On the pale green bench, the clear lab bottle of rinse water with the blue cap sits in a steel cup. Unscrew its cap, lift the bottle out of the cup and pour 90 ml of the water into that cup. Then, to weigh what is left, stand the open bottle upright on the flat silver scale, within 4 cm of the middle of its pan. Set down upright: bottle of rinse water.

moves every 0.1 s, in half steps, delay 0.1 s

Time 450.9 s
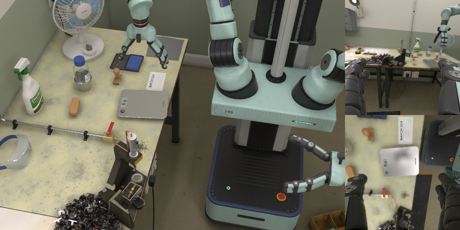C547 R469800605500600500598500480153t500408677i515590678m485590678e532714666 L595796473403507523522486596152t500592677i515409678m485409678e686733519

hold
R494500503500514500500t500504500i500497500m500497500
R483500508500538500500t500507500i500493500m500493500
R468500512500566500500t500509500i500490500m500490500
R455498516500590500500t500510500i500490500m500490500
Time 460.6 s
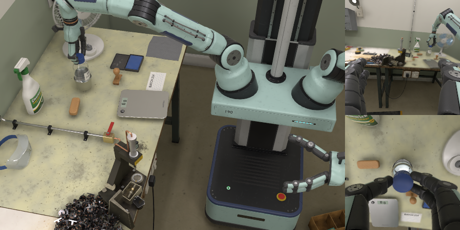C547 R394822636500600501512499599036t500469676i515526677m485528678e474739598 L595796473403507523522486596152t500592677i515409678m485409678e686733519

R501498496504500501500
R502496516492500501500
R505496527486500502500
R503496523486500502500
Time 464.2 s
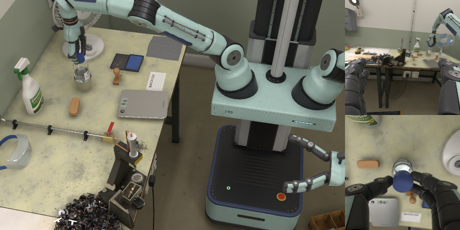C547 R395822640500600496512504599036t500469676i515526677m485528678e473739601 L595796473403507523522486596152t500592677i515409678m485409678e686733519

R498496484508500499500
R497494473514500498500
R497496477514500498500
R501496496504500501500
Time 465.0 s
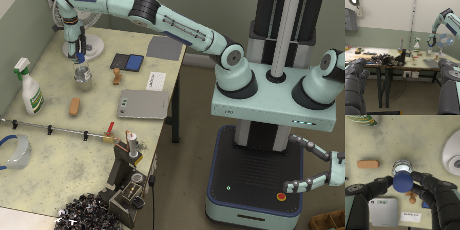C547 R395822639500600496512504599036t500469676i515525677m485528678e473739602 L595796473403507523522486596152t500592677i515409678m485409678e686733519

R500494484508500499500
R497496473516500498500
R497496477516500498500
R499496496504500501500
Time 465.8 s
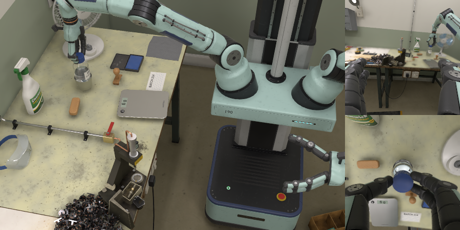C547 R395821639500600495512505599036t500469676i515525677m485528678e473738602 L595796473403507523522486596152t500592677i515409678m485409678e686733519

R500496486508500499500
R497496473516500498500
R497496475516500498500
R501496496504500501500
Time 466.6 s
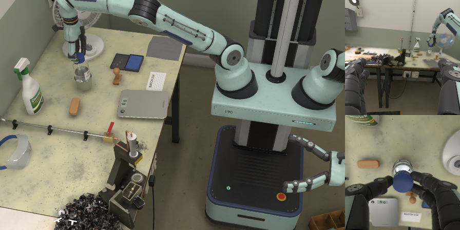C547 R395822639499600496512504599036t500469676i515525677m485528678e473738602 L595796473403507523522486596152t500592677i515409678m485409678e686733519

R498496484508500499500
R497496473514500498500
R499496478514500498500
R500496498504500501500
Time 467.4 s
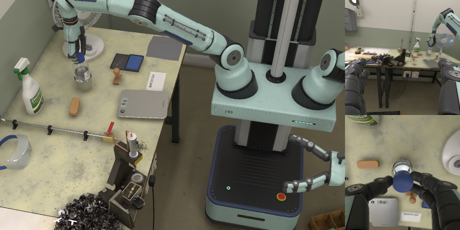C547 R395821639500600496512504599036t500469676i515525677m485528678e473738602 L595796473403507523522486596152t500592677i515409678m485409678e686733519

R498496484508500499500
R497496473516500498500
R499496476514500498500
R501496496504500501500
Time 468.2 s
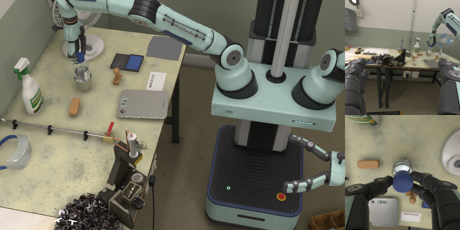C547 R395821639500600496512504599036t500469676i515525677m485528677e473738602 L595796473403507523522486596152t500592677i515409678m485409678e686733519

R500494484508500499500
R499496474514500498500
R497496477514500498500
R499496496504500499500
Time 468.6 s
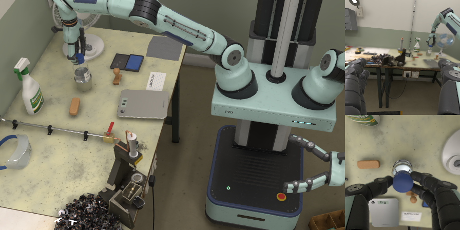C547 R394821635501600504512496599035t500469676i515525677m485528677e474738597 L595796473403507523522486597152t500592677i515409678m485409678e686733520

R502496514492500501500
R505498527486500502500
R505496525486500502500
R501496504496500501500
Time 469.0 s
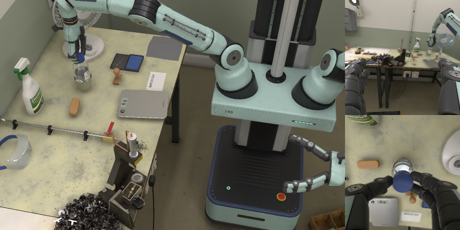C547 R395821639500600496512504599035t500469676i515525677m485528677e473738602 L595796473403507523522486596152t500592677i515409678m485409678e686733519

R498496484508500499500
R497496473516500498500
R497496475514500498500
R501496496502500500500
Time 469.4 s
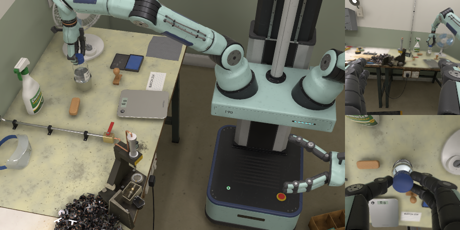C547 R394821635501600504512496599035t500469676i515525677m485528677e474738597 L595796473403507523522486597152t500592677i515409678m485409678e686733520

R502496514492500501500
R504496517492500501500
hold
R502496498
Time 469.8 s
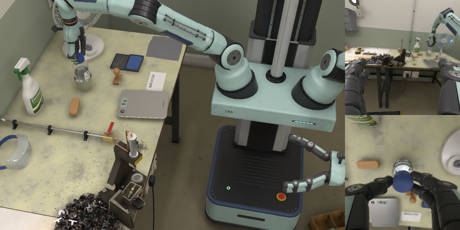C547 R394821637500600500512500599035t500469676i515525677m485528677e474738600 L595796473403507523522486596152t500592677i515409678m485409678e686733519

hold
hold
hold
R500494500
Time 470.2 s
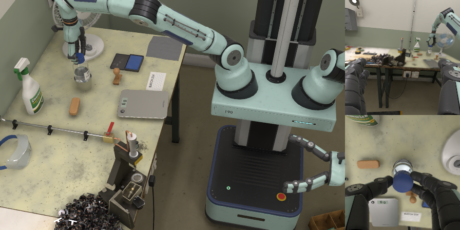C547 R395821637500600500512500599035t500469676i515525677m485528677e474738600 L595796473403507523522486596152t500592677i515409678m485409678e686733519

hold
hold
hold
hold
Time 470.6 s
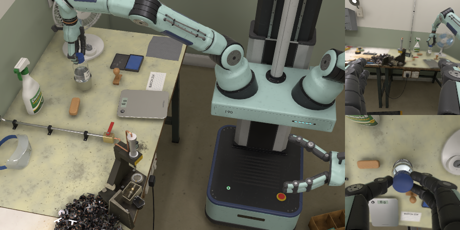C547 R394821637500600500512500599035t500469676i515525677m485528677e474738600 L595796473403507523522486596152t500592677i515409678m485409678e686733519

R503498510494500501500
R504496519490500501500
R503496508496500499500
R500496486508500499500
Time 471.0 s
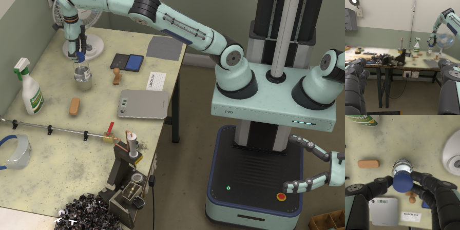C547 R395821640500600496512504599035t500469676i515525677m485528677e474738603 L595796473403507523522486596152t500592677i515409678m485409678e686733519

R498498471514500498500
R497496475514500498500
R499496496504500501500
R504496517492500501500
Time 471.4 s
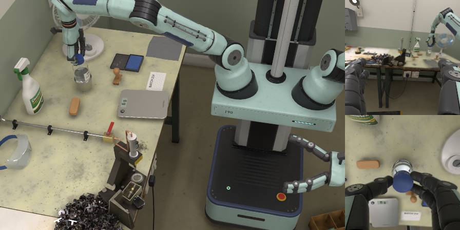C547 R394821636500600503512497599035t500469676i515525677m485528677e474738597 L595796473403507523522486596152t500592677i515409678m485409678e686733520

R506496527486500502500
R503494525486500502500
R499496504496500501500
R498496484508500499500
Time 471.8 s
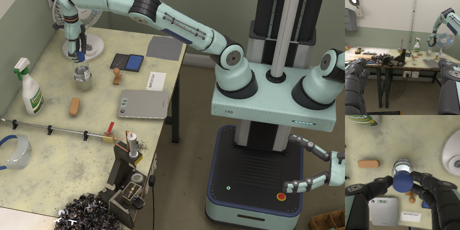C547 R395821639499600497512503599035t500469676i515525677m485528677e474738603 L595796473403507523522486596152t500592677i515409678m485409678e686733519

R500498472514500498500
R499496478514500498500
R501496496504500499500
R502496516492500501500
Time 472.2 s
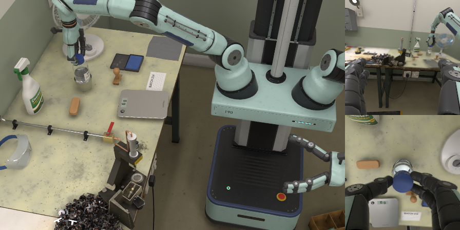C547 R394821635501600504512496599035t500469676i515525677m485528677e474738598 L595796473403507523522486597152t500592677i515409678m485409678e686733520

R505496527486500502500
R505496523486500502500
R502496502496500501500
R498496484508500499500
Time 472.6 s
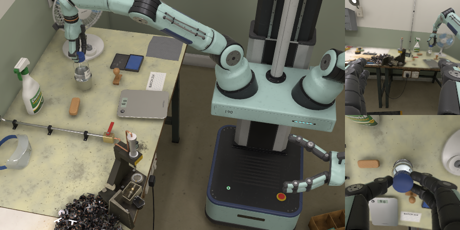C547 R395821639499600496512504599035t500469676i515525677m485528677e474737603 L595796473403507523522486596152t500592677i515409678m485409678e686733519

R497496473514500498500
R497496477514500498500
R501496496504500499500
R502496516492500501500
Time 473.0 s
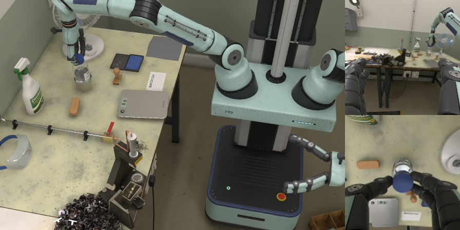C547 R394821635501600504512496599035t500469676i515525677m485528677e474738598 L595796473403507523522486597152t500592677i515409678m485409678e686733520

R505496527486500502500
R505496523486500502500
R501496504496500501500
R498496484508500499500
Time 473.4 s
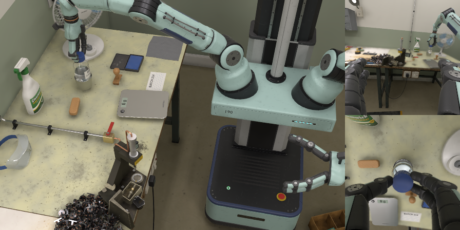C547 R395821639500600496512504599035t500469676i515525677m485528677e474737603 L595796473403507523522486596152t500592677i515409678m485409678e686733519

R497496473516500498500
R497496477516500498500
R501496496504500499500
R502496514490500501500
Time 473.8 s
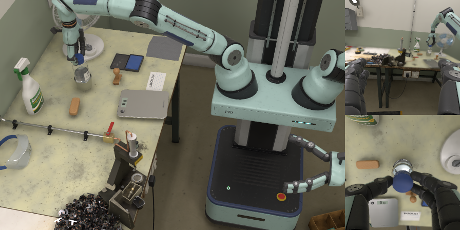C547 R394821635501600504512496599035t500469676i515525677m485528677e475738598 L595796473403507523522486597152t500592677i515409678m485409678e686733520

R505496527484500502500
R505496525486500502500
R501496504498500502500
R498496484508500499500
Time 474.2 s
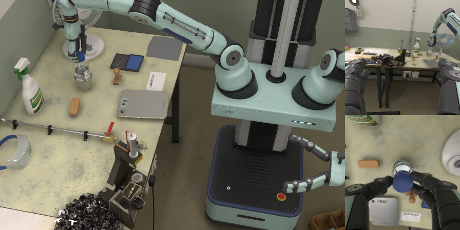C547 R395821639499600496512504599035t500469676i515525677m485528677e474737603 L595796473403507523522486596152t500592677i515409678m485409678e686733519

R498496471514500498500
R499498478514500498500
R501498496504500499500
R502496516492500501500
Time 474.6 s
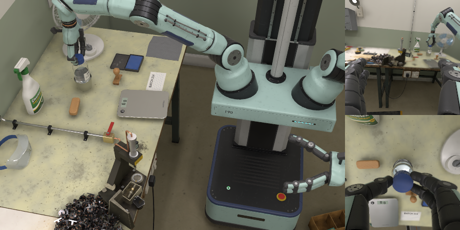C547 R394821635501600504512496599035t500469676i515525677m485528677e475738598 L595796473403507523522486597152t500592677i515409678m485409678e686733520

R505494527484500502500
R505496523486500502500
R501496504498500502500
R498496484508500499500
